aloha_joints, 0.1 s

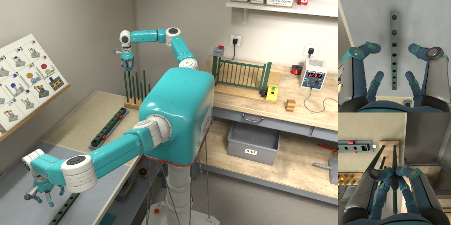R joints 84 78 -78 85 -78 89 -20, 497 -432 264, 1 0 -100, -71 -70 0, 10, tips 0 -11 124, 12 0 124, 0 12 124, -12 0 124. L joints 68 95 -84 102 -81 69 66, 395 506 149, -1 0 -100, 69 72 -1, 68, tips 0 41 123, 41 0 123, 0 -41 123, -41 0 123. Torso joints 517. Base. Camera -338 1038 1132, 29 -75 -59, -94 -35 -1
[1.193, 1.650, -1.471, 1.778, -1.418, 1.204, 1.158, 0.54, 0.000, 0.041, 0.123, 0.041, 0.000, 0.123, 0.000, -0.041, 0.123, -0.041, 0.000, 0.123, 1.473, 1.354, -1.364, 1.479, -1.365, 1.551, -0.347, 0.08, 0.000, -0.011, 0.124, 0.012, 0.000, 0.124, 0.000, 0.012, 0.124, -0.012, 0.000, 0.124, 0.517, 0.000, 0.000, 0.000]

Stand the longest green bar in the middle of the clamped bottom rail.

[1.193, 1.649, -1.471, 1.778, -1.418, 1.205, 1.159, 0.54, 0.000, 0.041, 0.123, 0.041, 0.000, 0.123, 0.000, -0.041, 0.123, -0.041, 0.000, 0.123, 1.473, 1.355, -1.363, 1.479, -1.365, 1.549, -0.347, 0.00, 0.000, -0.010, 0.123, 0.009, 0.000, 0.123, 0.000, 0.009, 0.123, -0.010, 0.000, 0.123, 0.517, 0.000, 0.000, 0.000]
